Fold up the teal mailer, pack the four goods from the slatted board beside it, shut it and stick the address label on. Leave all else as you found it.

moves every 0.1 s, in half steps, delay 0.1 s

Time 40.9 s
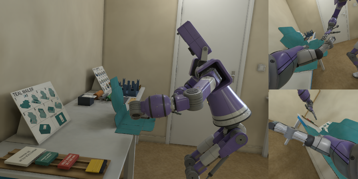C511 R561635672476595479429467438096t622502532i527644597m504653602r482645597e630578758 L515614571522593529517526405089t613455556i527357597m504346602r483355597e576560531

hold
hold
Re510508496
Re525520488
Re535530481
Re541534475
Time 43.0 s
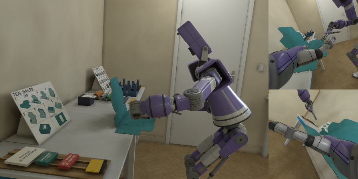C511 R561635672475594478429467438096t622502532i527644597m504653602r482645597e661610701 L516614572522593529517526405089t613455556i527357597m504346602r483355597e576560531

hold
hold
R500500500
hold
R503502497497500506500t491489529i495470523m500458523r505457524e516494510 L493500513494502503500t493515523i496530523m500542523r505543524
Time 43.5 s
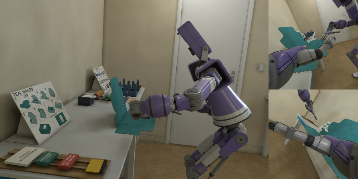C511 R561635672476594478429467438096t622502532i527644597m504653602r482645597e659612691 L516614572522593529517526405089t613455556i527357597m504346602r483355597e576560531

R510502493486502517500t471483558i494445529m500443523r505451524e541480532 L476498541483508509500t475528545i494555528m500558523r505549524
R518504490478502526500t444488573i495450522m500451514r504460515e562468554 L464496566473512513500t449531555i495550521m500549513r503540514
R520506488474502530500t419503560i498470506r501483503e557462567 L460494573470512513500t425521543i498530506m500521501r501516502
R520512488474502530500t422514534i500485501m500491500r500488501e543464556 L461494571470512513500t427508523i500516501m500509500r500511500
R520522488473504527500i500488500m500490500r500488500 L460496573471514516500i500514500m500510500r500513500
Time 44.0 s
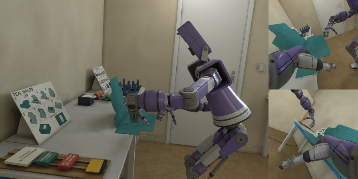C511 R564635669461586467435448444091t565486612i521588625m504596625r488595622e670606701 L510614582516598513509511401066t561489617i521412625m504404625r487404621e570559535

R514544489478504523500t479511502i500493500m500488500r500489500 L460498575471514516500i500506500m500512500r500512500
R506576489486504517500t494510500i500495500m500488500r500488500e491512477 L460498578471514516500t495499499i500505500m500512500r500512500
R484584487493502510500t498510500i500496500m500488500r500495500e463524500 L467500582475512514500t499495499m500512500r500505500
R453564488t499510500i500497500m500495500r500495500e439532511 L480504592485508510500t500491500m500505500r500505500
R443536489t500511500m500496500r500497500e441530506 L493508599494504506500t500495500m500504500r500503500
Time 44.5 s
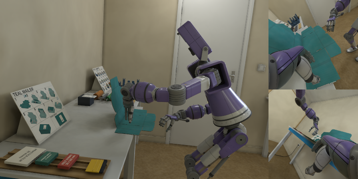C511 R565649666445571456445429456056t515506625i521576625m504579625r488578622e671605701 L499613601502599485497486401050t515488624i521425625m504421625r487422621e557559548

R467514493t500510500e467516502 L504512599504502501500t500496500
R491502497t501507499i500495499m500496499e490504502 L511514600510502501500i500502500
Rt500501500i500499500m499499500 L513514599513500501500t501490499i500506500m500503500
Rt500501500i500501500 L513516599511500500500t500499500i499500500m499500500
R500500500 L513520596511500500500i500497500
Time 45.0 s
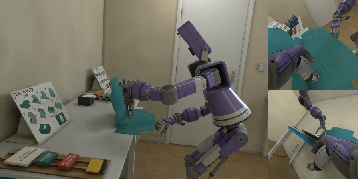C511 R557653664445571455445429456038t515519624i521572625m504573625r488575622e663609702 L500616628499599488495488401037t515480624i521428625m504426625r487425621e550562561

L508532578510500501500m500499500e489520543
L501552548
L496560521503500500500
L499554507
L499532501
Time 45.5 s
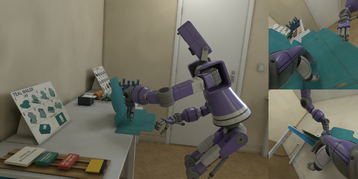C511 R557653664445571455445429455040t515519625i521574625m504574625r488575622e663609702 L502627645500600494495494400040t515481624i521425625m504425625r487425621e548569572

L500522497
Lm500498501
hold
L501520493i499495502m500496502
hold
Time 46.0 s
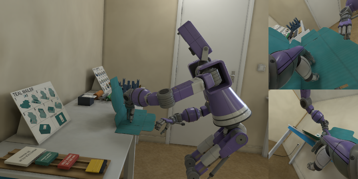C511 R557653664445571455445429455040t515519625i521574625m504574625r488575622e663609702 L502629646500600497495497400037t515481624i521429624m504428624r487425621e549570573

Li499494502
Lm500496502
Li499493502m500495502
R496502501
hold
Li499492501
Lm499495501
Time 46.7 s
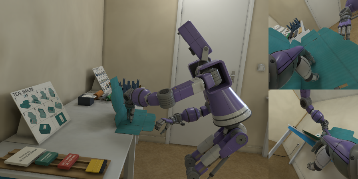C511 R557653664445571455445429455040t515519625i521574625m504574625r488575622e662609702 L502628646500600497495497400038t515481624i521428625m504426625r487425621e549570573

Li499491501
R494500500 Lm500494501
R470498499 Li500491501
R448494499 Li500490501
R459474499503494497500
R484448502504486496500
R496434504504482496500 Li500490501
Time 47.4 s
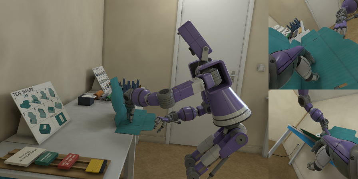C511 R550650664447572455446430453040t515519625i521574625m504574625r488575622e656611705 L502628646500600497495497400040t515481624i521427625m504425625r487425621e549570573

R490428507506478494500
R477430509508476491500 Li500489501m499497501
R465432510510476490500
R456438510515482487500r500503500 Lm499497502
R448442511522488483500
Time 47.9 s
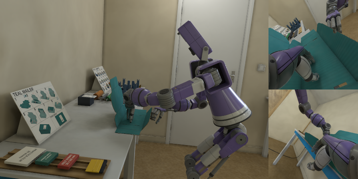C511 R546632666462578451452438438040t515519625i521574625m504574625r488572622e646607725 L501628646500600497495497400040t515481624i521426625m504424625r487425621e549570573

R445452513527494481500r499504499 Li500489502m500498502
R442462516528498480500r499504499
R445474516529500478500
R448484516531502477500r498505501 Lm500499501
R449494515532502478500
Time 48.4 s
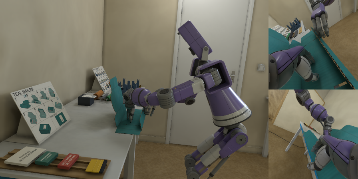C511 R534623670480593471446465424040t515519624i521574625m504574625r488574621e622602735 L501628646499600497495497400041t515481624i520426626m504424626r487425621e549570573

R452500515531502480500r498504501 Li501489500
R466504512520500486500r498504501 Lm501500500
hold
Lm500501501
Li501490501
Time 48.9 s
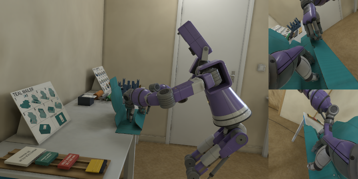C511 R528622673491599487443485420040t515519624i521574625m504574625r488575621e606599733 L501628646499600497495497400041t515481624i521425625m504424625r487425621e549570573

Lm500502501
Rr497503501
Lm500502501
hold
Rr498503502 Lm500503500
hold
hold
R494508503501502499500 Lm501503500
Li501491501
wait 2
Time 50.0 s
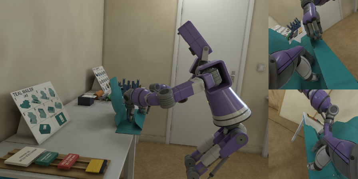C511 R528622673491599488442485420040t515519624i521574625m504574625r487575622e606599733 L501628646499600497495497400040t515481624i521425625m505427625r487425621e549570573

hold
Rr498504500 Li501492501
Lm499500500
Lm499499500
hold
Li501493501
Lm500499500
hold
Lm500499500
hold
hold
Rr498503501 Li502494501
hold
hold
Li501494501
Rr498503502
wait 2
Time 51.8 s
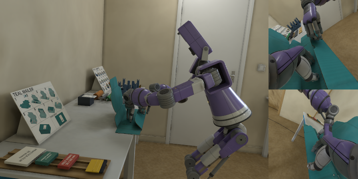C511 R528622673491599488442485420040t515519624i521574625m504574625r487575622e606599733 L501628646499600497495497400040t515481624i521425625m504426625r487425621e549570573

Rr498504501
Li501495501
hold
hold
Rr498504500 Lm501499500
hold
hold
hold
Lm499500500
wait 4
R517502500t500498500i500502500m500503500r498506501 Lt500503500i501492501m500497500r500497500
R541498498t500492500i500508500m500508500r498513500 Lt500508500i501486501m500491500r500492500
R556502494504500496500t500487500i500513500m500513500r499516500 Lt500514500i501478500m500483500r500487500
R556508491507500493500t500484500i500516500m500516500r499520499 Lt500517500i501469498m501477499r500484500
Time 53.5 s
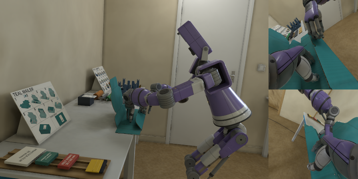C511 R532621673490599488442485420045t515517625i521577625m504577625r486580622e609599735 L501628646500600497495497400045t515484624i521425625m504422625r487422621e549570573

R554514491510502490500t500483500i500516500m501517500r500525497e525510500 Lt500518500i501461495m501473498r500483500
R552518492511504489500t500483499i500514500m501517500r501523496 L504516501t500517499i501457491m501474497r500483500
R555520498513510490500t500487498i500510500m500513500r502521495 L504478504494500500500t500512499i500468489m500490500
R555516509513516490500i500507499r501503500 L504432501494496500500i499499500r500493500
R556500537510518490500i500504499r501493503 L508416500500484500500i499509504m499504502e494458469
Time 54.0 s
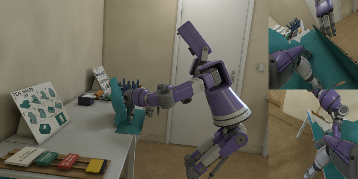C511 R547624671498600497438496422096t515491624i521602625m504604626r487616618e616601736 L502627645500600496495496400096t515510624i522383619m505388623r487396622e549570572

R553486566508518491500r500489504 L516434498501472499500i500510505m499504501r500499500
R549480581508518491500r500494502 L521460501504466499500i500507503m500504501
R546480584507518493500 L523478503506464497500
R531486589504514496500 L523490500506462497500
R515494596503510497500e560432553 L524492501507462498500
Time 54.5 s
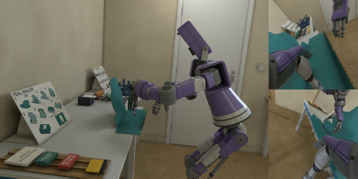C511 R561621687505600504425507434096t515488623i521606624m504606626r487607621e630592747 L506612646501600498519498402096t515512623i521394624m504393625r487393622e550563562

R504502599503506497500e551434542 L524494501506462500500
R499506602501506499500e547434535 L521494501504462499500
R497506600500506500500e543442525 L521492501506462497500
R497504592e534462514 L523494503507464498500
R499502558501502499500e520482505 L523494500506464500500
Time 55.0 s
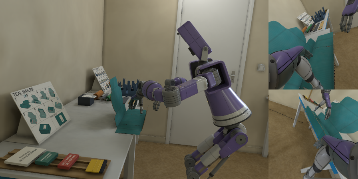C511 R563621714507600505421508439096t515488623i521606624m504606626r487607621e645574758 L512610646502600504552502415096t515512623i521394624m504394625r487393622e554564555

R499502521e506494503 L521494501504462499500
L523492503506462497500
L523494503506462497500
L524494501504462499500
L524492501506462500500
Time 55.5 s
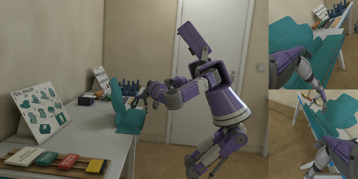C511 R563621721507600505421509440096t515488623i521606624m504606626r487607621e647572759 L518608646501600510578505437096t515512623i521394624m504394625r487393622e557567554

L523494503506464500500
L523494503506462497500
L524494501506462497500
L521494501504466499500
L513496501501478499500
